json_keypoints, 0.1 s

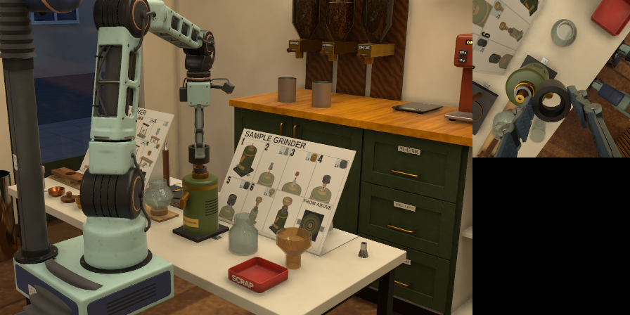R 429 172 274, 0 1 -100, -67 -74 -1, 57. Base. Camera -605 -959 656, 70 67 -26, 69 -72 0
{"arm": {"points": [428.6, 171.4, 394.5, 455.1, 200.7, 274.8, 403.3, 144.0, 274.1]}, "base": [0.0, 0.0, 0.000]}

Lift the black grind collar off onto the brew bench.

{"arm": {"points": [409.6, 149.3, 369.5, 441.2, 163.2, 249.5, 378.0, 135.6, 249.5]}, "base": [0.2, 0.0, 0.000]}
